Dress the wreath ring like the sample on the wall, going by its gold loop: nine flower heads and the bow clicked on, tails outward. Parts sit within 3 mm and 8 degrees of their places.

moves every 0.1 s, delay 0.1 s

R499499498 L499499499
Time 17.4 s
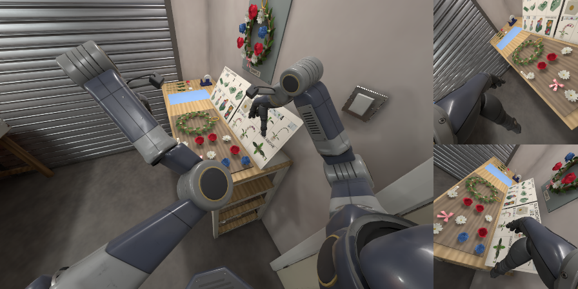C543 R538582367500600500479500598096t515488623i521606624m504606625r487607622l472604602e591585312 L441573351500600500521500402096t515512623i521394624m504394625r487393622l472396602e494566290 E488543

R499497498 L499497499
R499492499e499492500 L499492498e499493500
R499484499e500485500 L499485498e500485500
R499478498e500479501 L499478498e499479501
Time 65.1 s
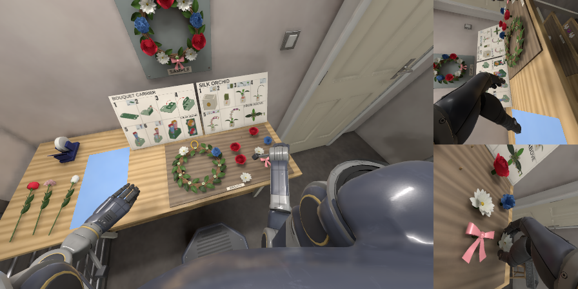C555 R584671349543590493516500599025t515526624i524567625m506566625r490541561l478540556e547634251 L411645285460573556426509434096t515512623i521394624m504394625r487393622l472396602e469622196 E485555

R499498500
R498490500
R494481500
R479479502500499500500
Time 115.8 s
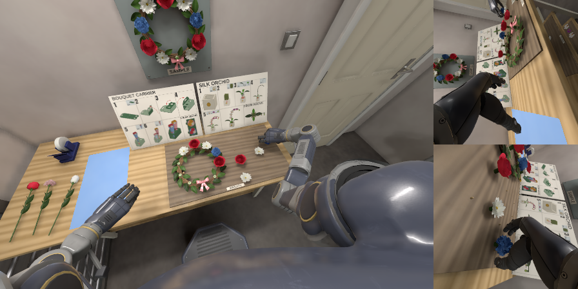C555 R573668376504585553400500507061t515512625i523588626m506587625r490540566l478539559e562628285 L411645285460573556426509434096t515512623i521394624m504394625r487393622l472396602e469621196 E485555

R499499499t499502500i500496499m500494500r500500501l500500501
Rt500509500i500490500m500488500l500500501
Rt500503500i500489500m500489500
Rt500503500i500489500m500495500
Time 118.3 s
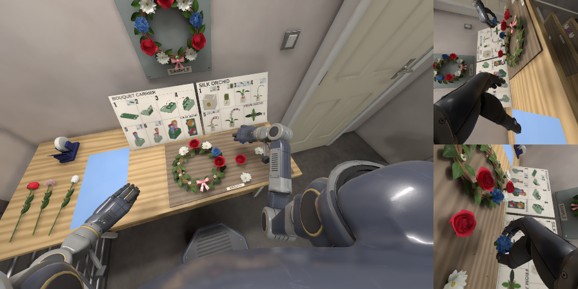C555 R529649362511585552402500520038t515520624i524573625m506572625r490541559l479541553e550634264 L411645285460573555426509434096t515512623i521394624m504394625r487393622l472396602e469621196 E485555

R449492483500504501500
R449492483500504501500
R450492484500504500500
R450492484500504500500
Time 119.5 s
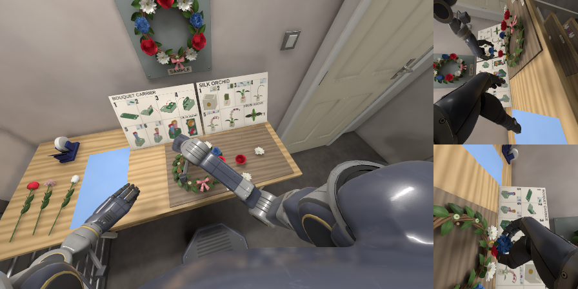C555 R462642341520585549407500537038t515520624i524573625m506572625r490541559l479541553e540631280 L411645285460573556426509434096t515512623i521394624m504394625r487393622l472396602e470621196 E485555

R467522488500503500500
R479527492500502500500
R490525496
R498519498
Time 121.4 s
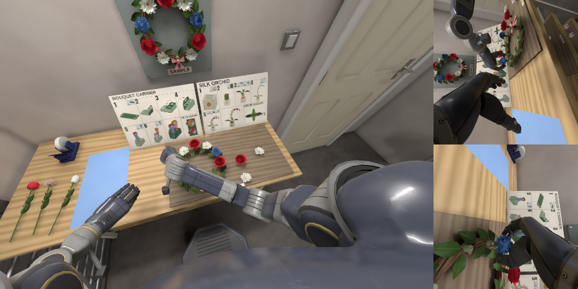C555 R451657338521585548409500541040t515518624i524574625m506573625r490541559l479541553e536630280 L412645285460573556426509434096t515512623i521394624m504394625r487393622l472396602e470621196 E485555

hold
hold
R501500498
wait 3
R501500500
R501501500
R501502499
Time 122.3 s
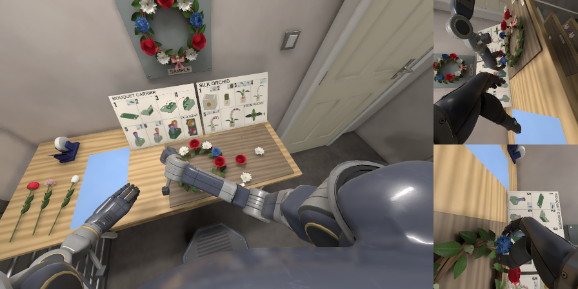C555 R451657338521585548409500541040t515518624i524574625m506573625r490541559l479541553e536630280 L412645285460573556426509434096t515512623i521394624m504394625r487393622l472396602e470621196 E485555

R501502499
R501502499
R501502499
R501503499
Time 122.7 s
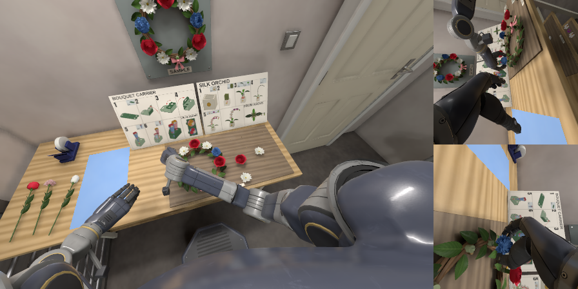C555 R451658338521585548409500541040t515518624i524574625m506573625r490541559l479541553e537630280 L412645285460573556426509434096t515512623i521394624m504394625r487393622l472396602e470621196 E485555

R501503499
hold
hold
hold
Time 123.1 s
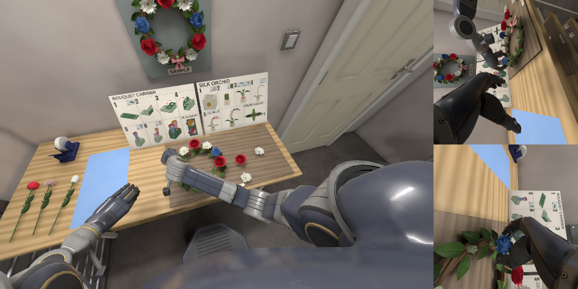C555 R451660338521585548409500541040t515518624i524574625m506573625r490541559l479541553e537630279 L412645285460573556426509434096t515512623i521394624m504394625r487393622l472396602e470621196 E485555

Rt501504500i500498500m500498500
Rt499500500i500499500m500499500
Rt500498500i500502500m500501500
Rt500497500i500503500m500503500
Rt500496500i500504500m500504500
Rt500493500i500508500m500509500r500500502l500499501
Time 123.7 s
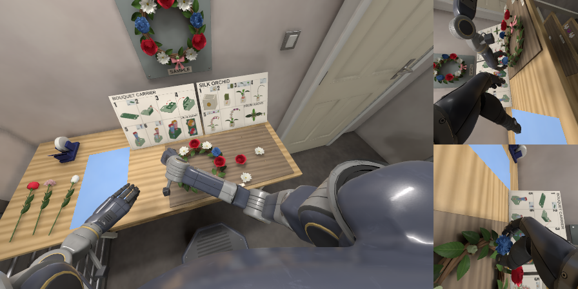C555 R451660338521585548409500541045t515516624i524576625m506576625r490541559l479541553e537630279 L412645285460573556426509434096t515512623i521394624m504394625r487393622l472396602e470621196 E485555

Rt500491500i500510500m500511500r500499504l500499504
Rr500499504l500499504
Rr500500504l500499504
Rr500500502
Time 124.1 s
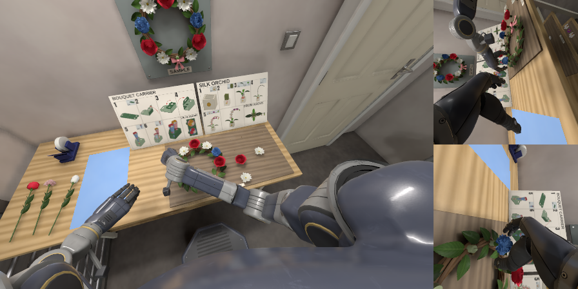C555 R451660338521585548409500541065t515507625i524587625m506587625r490540564l478540558e537631279 L412645285460573556426509434096t515512623i521394624m504394625r487393622l472396602e470621196 E485555

Rr500500502
Rl501500501
hold
Rr500500501
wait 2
R500487499t500497500i500504500m500504500
R502474500500501500500
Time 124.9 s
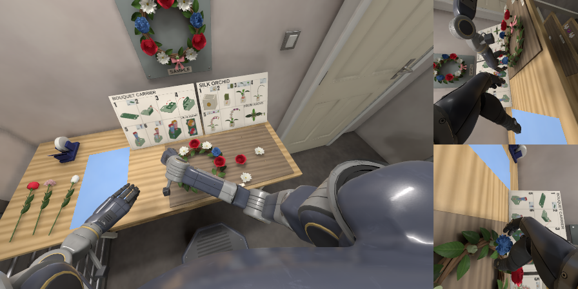C555 R452659338522585548409500541066t515506624i524587625m506587625r490540566l479539559e537631279 L411645285460573556426509434096t515512623i521394624m504394625r487393622l472396602e470621196 E485555

R513469502500502500500t500497500
R526472504501504500500
R539482507501508499500
R548492509501511499500
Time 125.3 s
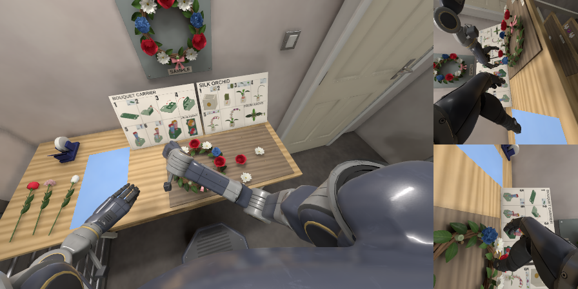C555 R459647339523585548411499545073t515503625i524591625m506591625r490540566l479539559e538631280 L412645285460573556426509434096t515512623i521394624m504394625r487393622l472396602e470621196 E485555

R551499510501513499500
R551503509501514499500
R551504509501514499500
R551504510502514498500
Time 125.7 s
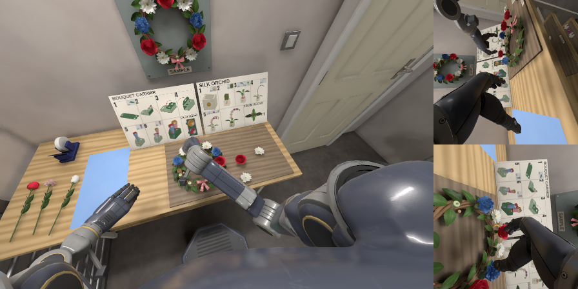C555 R481647343533584543421500562073t515503625i524591625m506591625r490540566l479539559e545633271 L411645285460573556426509434096t515512623i521394624m504394625r487393622l472396602e469622196 E485555

R551504510502515498500
R550504509501515499500
R550504509501515499500
R550504510501515498500
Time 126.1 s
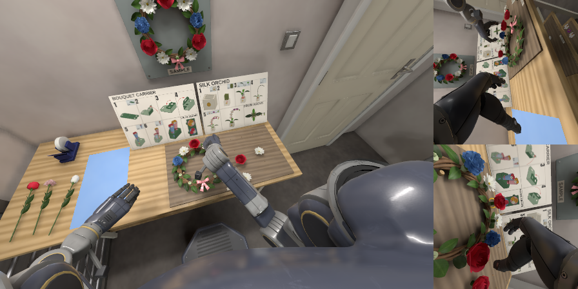C555 R507649349545582535439499579073t515503625i524591625m506591625r490540566l479539559e550634259 L411645285460573556426509434096t515512623i521394624m504394625r487393622l472396602e469622196 E485555

R550504510501515498500
R551505510501515498500
R551505510501514498500
R550504510501513498500
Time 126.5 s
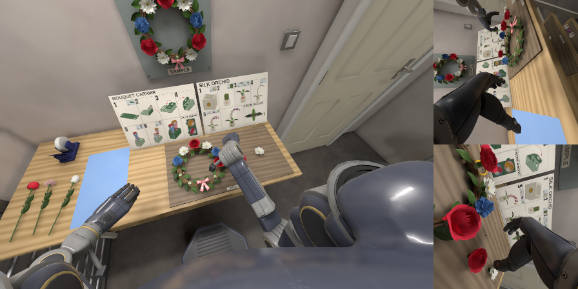C555 R526651353553581526456500590073t515503625i524591625m506591625r490540566l479539559e551634255 L411645285460573556426509434096t515512623i521394624m504394625r487393622l472396602e469622196 E485555

R550505510501513498500
R549505509500513499500
R544506508500511499500
R537506507501508499500
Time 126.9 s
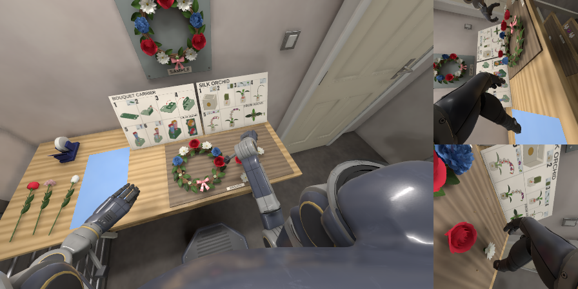C555 R548653357558580515475500597073t515503625i524591625m506591625r490540566l479539559e550634254 L411645285460573556426509434096t515512623i521394624m504394625r487393622l472396602e469622196 E485555

R527508505501505499500
R518508503500503499500
R510505501
hold
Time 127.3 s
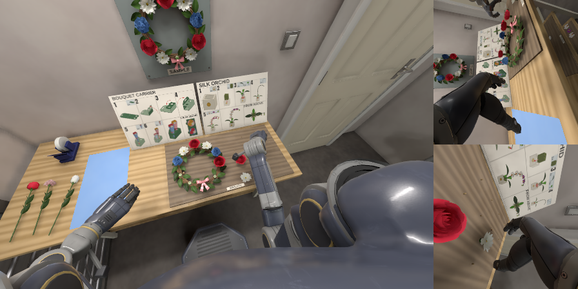C555 R559657359560579511482500598073t515503625i524591625m506591625r490540566l479539559e549634255 L411645285460573556426509434096t515512623i521394624m504394625r487393622l472396602e469622196 E485555

hold
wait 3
R499499499
hold
hold
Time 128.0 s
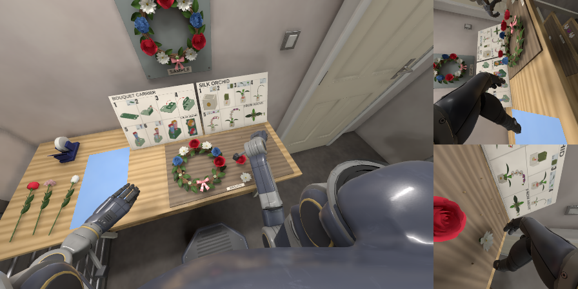C555 R559657359560579511481500598073t515503625i524591625m506591625r490540566l479539559e549634254 L411645285460573556426509434096t515512623i521394624m504394625r487393622l472396602e469622196 E485555

hold
R501510499499500507500
R502520499498500513500
R503524499498500514500
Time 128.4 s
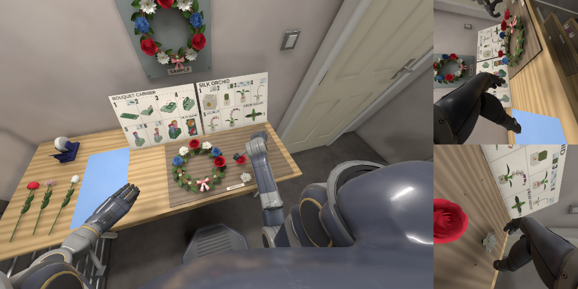C555 R559660359555583510481500598073t515503625i524591625m506591625r490540566l479539559e549634254 L411645285460573556426509434096t515512623i521394624m504394625r487393622l472396602e469622196 E485555

R502523499498500512500
R501520499499500507500
R500515499
R500508499
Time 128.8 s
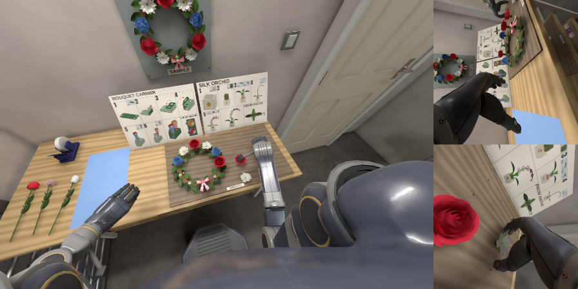C555 R559670359543590508481500598073t515503625i524591625m506591625r490540566l479539559e548634253 L411645285460573556426509434096t515512623i521394624m504394625r487393622l472396602e469622196 E485555

hold
hold
Rt500504500i500495500m500496500
Rt500511500i500487500m500488500
Rt500511500i500487500m500488500
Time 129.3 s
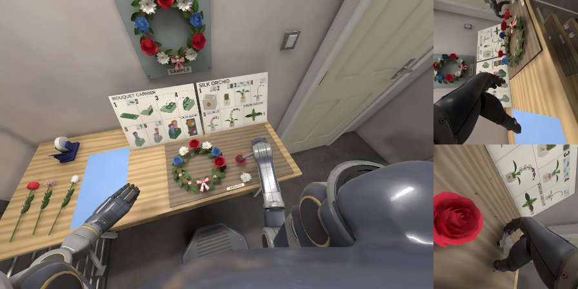C555 R559671359543590508481500598071t515504625i524590625m506590625r490540566l479539559e548634253 L411645285460573556426509434096t515512623i521394624m504394625r487393622l472396602e469622196 E485555

Rt500511500i500487500m500488500
Rt500510500i500488500m500488500
Rt500509500i500494500m500489500
Rt500509500i499495500m500495500
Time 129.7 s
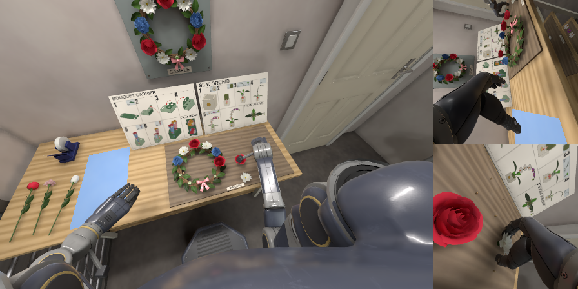C555 R559671359543590508481500598042t515517625i524573625m506575626r490540566l479539559e548634253 L411645285460573556426509434096t515512623i521394624m504394625r487393622l472396602e469622196 E485555

Rt500503500m500497500
Rt500504500
Rt500503499i500498500m500496499r500500499
Rt500504499r500500497l500500498
